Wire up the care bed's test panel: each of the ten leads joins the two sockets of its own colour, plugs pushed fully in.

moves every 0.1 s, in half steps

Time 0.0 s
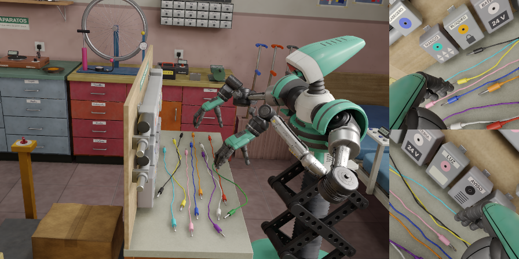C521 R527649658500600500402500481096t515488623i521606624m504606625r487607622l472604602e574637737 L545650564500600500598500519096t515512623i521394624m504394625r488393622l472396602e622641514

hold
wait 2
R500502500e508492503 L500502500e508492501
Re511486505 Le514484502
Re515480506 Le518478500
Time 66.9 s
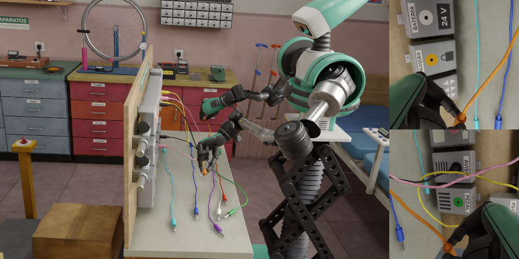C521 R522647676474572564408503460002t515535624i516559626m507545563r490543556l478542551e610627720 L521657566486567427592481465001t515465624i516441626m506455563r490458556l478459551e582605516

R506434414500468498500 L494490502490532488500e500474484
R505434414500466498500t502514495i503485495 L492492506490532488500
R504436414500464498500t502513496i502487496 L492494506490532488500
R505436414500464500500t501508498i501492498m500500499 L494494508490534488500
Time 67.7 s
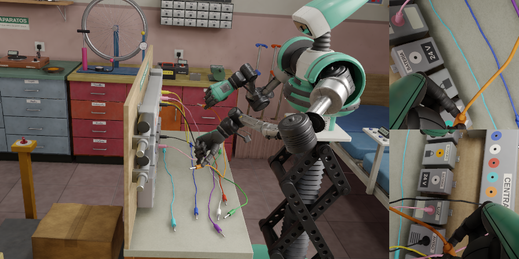C521 R523620639448573545439505421003t515534624i516559626m507545564r490543557l478542551e588629703 L517655569462560430561460432001t515465624i516441626m506455563r490458556l478459551e582597511

R498438418500464498500t501508498 L490496508492534488500
R488446422500462498500t502510497i502489496 L484498508492534488500
R476456425502462498500t501512497i502488496m500500499r500500499 L478504507494534490500
R460470433500462498500t501513496i502487495 L470510509498534490500
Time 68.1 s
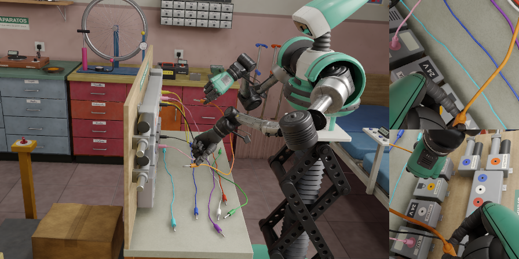C521 R519610622439573531462507408003t515534625i516559626m507545563r490543556l478542552e576625692 L513655571450560438540452422001t515465624i516441626m506455563r490458556l478459551e582594509

R446484442500462498500t501515495i502485495l500500499 L462514511502536492500
R431500454500464498500t502516494i503484494 L454518513506534494500e490486502
R421510464500466500500 L450522513508532496500
R417516470500468500500 L450524513508530496500
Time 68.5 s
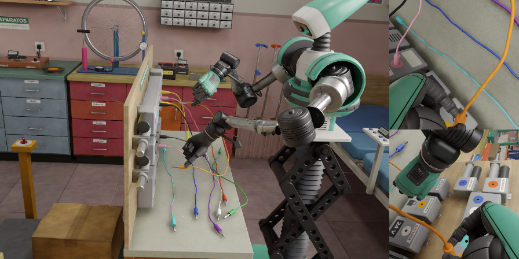C521 R505610612434574515486509401002t515535624i516559626m507545563r490543556l478542551e570621687 L502660574440565453518454413001t515465624i516441626m506455563r490458556l478459551e580592510

R419518476500470498500 L452524511508528496500
R432516482500476498500 L460518509506522496500
R450512487500482500500 L470512507506516498500
R474508493 L484506504504510500500
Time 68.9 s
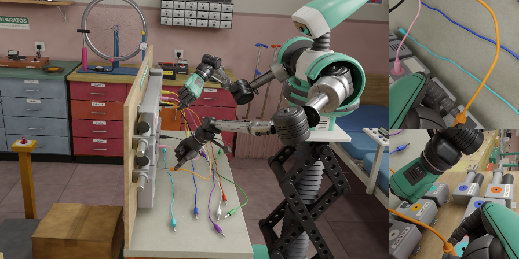C521 R492613608434575506502509400002t515535624i516559626m507545563r490543556l478542551e565616685 L494663576435568465504457410001t515465624i516441626m506455563r490458556l478459551e577592512

R492502500498496502500 L496502502
R500500502t502513496i502486495
Rt502508498i501491497
Rt501507498i500492497
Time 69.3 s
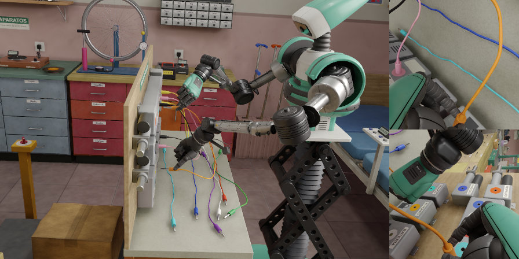C521 R492613608433574504503509400003t516534624i516559626m507545563r490543556l478542551e565616685 L494663577435568466503458409001t515465624i516441626m506455563r490458556l478459551e577592512

Rm500500501r500500501l500500501
Ri501493498
hold
hold
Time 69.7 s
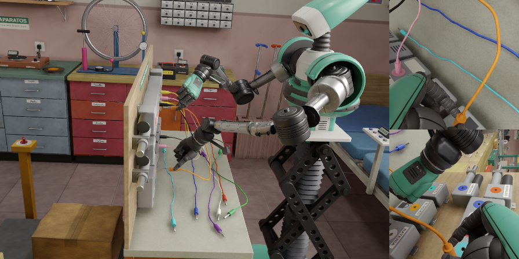C521 R492613608433574504503509400003t516534624i516560626m507545564r490543557l478542552e565616685 L494663577435568466503458409001t515465624i516441626m506455563r490458556l478459551e577592512

hold
hold
hold
hold
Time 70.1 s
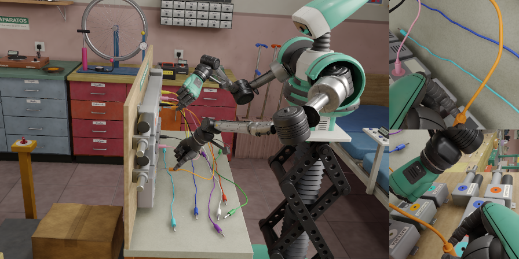C521 R492613608433574504503509400003t516534624i516560626m507545564r490543557l478542552e565616685 L494663577435568466503458409001t515465624i516441626m506455563r490458556l478459551e577592512

hold
R498502502500500496500 L498500498
R494504506500500494500 L496500498498500502500
R488504506500500494500 L494500498
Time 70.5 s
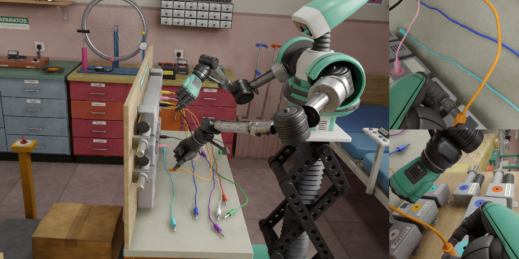C521 R491613608435576504503509400003t516534624i516560626m507545564r490543557l478542552e565616685 L494663576434567466504457410001t515465624i516441626m506455563r490458556l478459551e577592512

R486504504500500496500 L492500498500500502500
R486502502 L488498498
R488500500 L486498498500500502500
R488498500 L484498498
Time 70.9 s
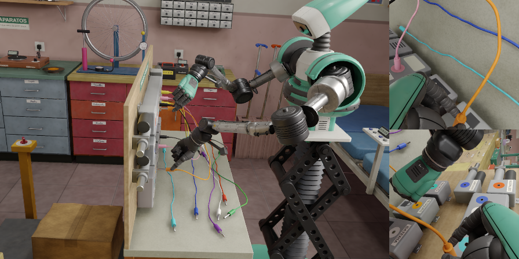C521 R488614609436577504503509400003t516534624i516560626m507545564r490543557l478542552e564614684 L491663576433566466504457410001t515465624i516441626m506455563r490458556l478459551e577592513

R486498500 L484500498
R486500500 L484500500
R488500498e492488502 L486500502
R494500500
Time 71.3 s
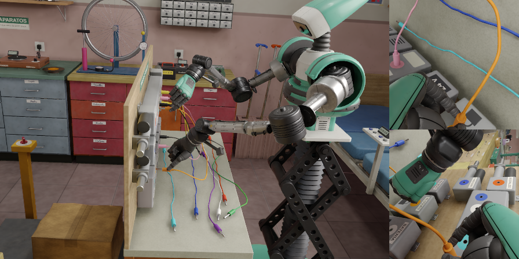C521 R485614608436577504503509400003t516534624i516560626m507545564r490543557l478542552e563613683 L488664576433566466504457410001t515465624i516441626m506455563r490458556l478459551e575592515

hold
hold
hold
hold
R490498500t500509498i501490497m500500501l501499501 L490498498t502481493i504521491r500499500
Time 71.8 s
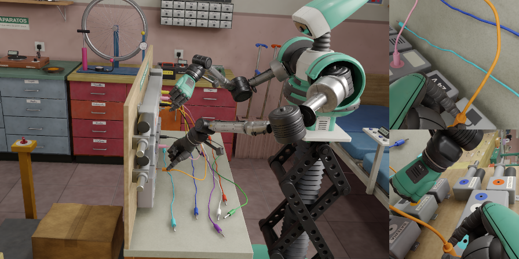C521 R485614609436577504503509400003t516534624i516560626m507545564r490543557l478542552e562612684 L488664576433566466504457410001t515465624i516441626m506455563r490458556l478459551e575592515

R478500499t501515495i502484494 L478498497t503470486i506532484m500500501
R474500499t501518494i503481493l501500500 L472498497t505464482i508537479
R472502499t502520493i504480492m500500499r500500499e486480500 L472500499t504464481
R472502501t502524491i505476490l500501499e486476506 L472502497m500500499
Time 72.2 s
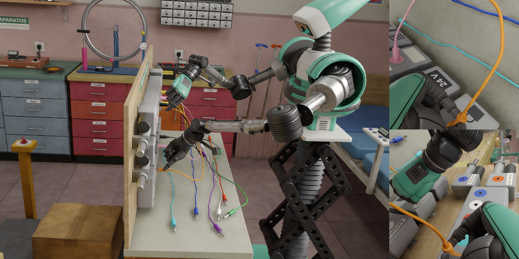C521 R482614608436577504504509400002t518535624i517558626m507545564r490543557l479541552e561610683 L484663575433566466504457410000t516464624i516442625m506455564r490457556l478459551e573592517

R468502503t501528488i505473487e486476504 L470500495l500499500
R468504503t501531486i505470485 L470502495
R470506503t502534483i507467483 L472502495
R478504503t502537480i508464479 L478502495
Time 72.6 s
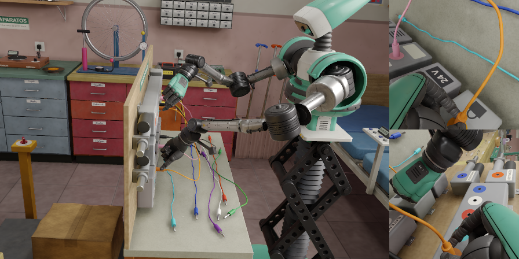C521 R479614608436577504504508400001t518535624i516558625m507545563r490543556l478542551e559607683 L481663575434566466504457410000t516463624i516442625m507455563r490457556l478458551e571592519

hold
hold
Rt501536481
R480506501502502500500
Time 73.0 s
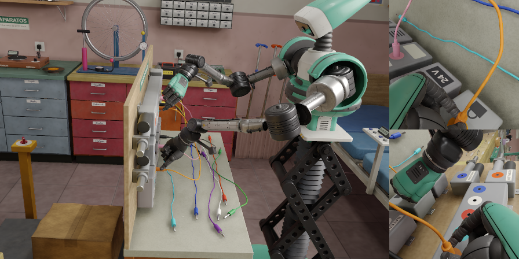C521 R479613608436577504504508400001t518535624i516558625m507545563r490543556l478542551e559607683 L481663575434566466504457410000t517463624i516442625m507455563r490457556l478458551e571592519

hold
Rt500528487i505472486 Lt502473488i506529486
R484506504t500510497i502490497 L484504496t500490497i501511497
R488506504t500499500i500501500 L490504496t500501500i500499500
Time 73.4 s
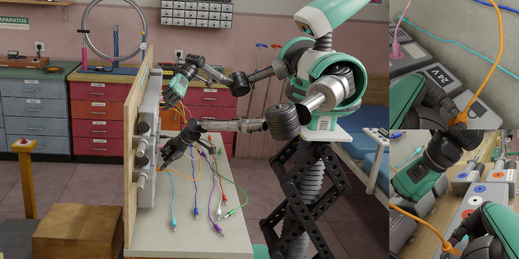C521 R479613608436577505504509400002t518535624i517559626m507545563r490543556l478542551e559607683 L481663575433566466504457410001t517464624i516441626m507455563r490457556l478458551e571592519

R492506504t500499500i499501500 L492504496i500499500
R498504502t499500500i499499500 L500504496t499502500i500499500
R518488501t499500500i500499500 L518492503t500502500i500499500
R540472501t500496500i500502499 L536478509t500505500i500496499m500500502r500501501l500501501
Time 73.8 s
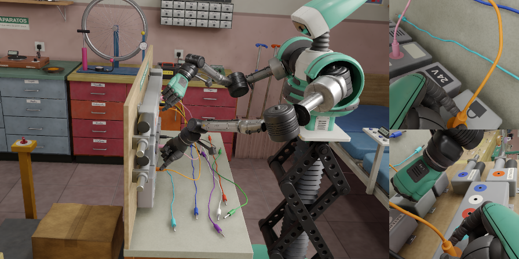C521 R479613608436577505503509400005t518533624i516561626m507545563r490543556l478542551e559607684 L482663575433566466504457410005t516467624i516438626m507455563r490457556l478458551e572592518

R560468508t499490500i500509499m500499504r500499504l500500502 L550470517504496502500t500509500i500492499r500502504l500500503
R568480518t498486500i499515499l501498505 L557476522508492504500t499507500i500493499m500501507r500501504l500501504
R573506534502502500500i499511500m500498505r500497505l500499503 L565494526514486506500m500501504r500502504l501502506
R577528550504504500500m499500506r500499505l501498505 L569510528520482509500m500500506r500501505l501502504
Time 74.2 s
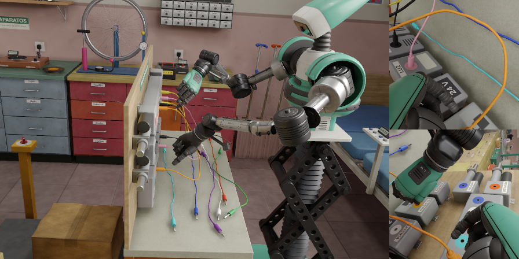C521 R494611613435576506502510401024t516520624i515574625m507543568r490540561l478541555e563610691 L495659580433566466512464407016t516474624i516431625m507456568r490460561l478460557e578593512

R582540558504506502500t499498500m499500506r500499505 L573518528524480509500i499500500m500500506r500501505l501500502
R584542560504506502500m500501505r500501503 L575518528526478509500m500500502r500499503l500500502
R582546558506506502500r500500502l500500502 L575516522526474511500m500500502r500500502
R574548556508508502500 L570516512522472511500m500500502r500500501e544534487
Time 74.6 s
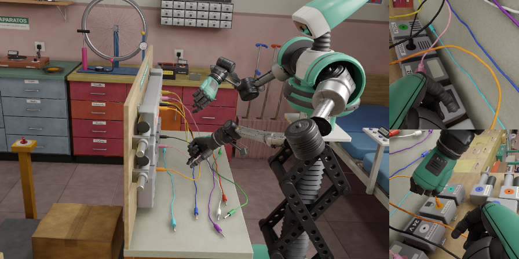C521 R511619626434574511498513401026t515519624i515575625m507544574r490540565l479539559e575618705 L510663585435568467530483406016t516475624i515431625m507456572r490460566l478460559e588601508

R561552552512510504500 L556514494518470509500l501501501
R545556545514512504500 L543512477514468508500
R529556537516514506500 L529510457510464506500
R515556528516516508500 L520508443506462504500
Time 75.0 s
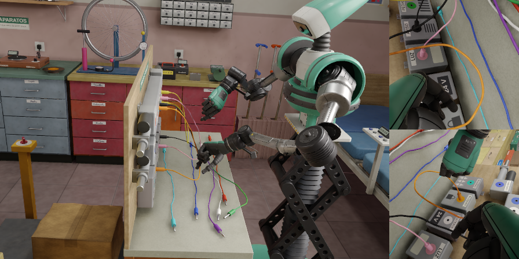C521 R519630635432569524488523403026t515519624i515575625m507544574r490540566l479539559e586620715 L519665579440569458552493415016t516475624i515431625m507457574r490460566l479461560e596605506

R503556522518516509500 L508504430502462502500
R495556518518518509500 L502504424500462500500
R490556516518518509500 L496502420498462500500
R488556514520518511500 L494502418498462500500
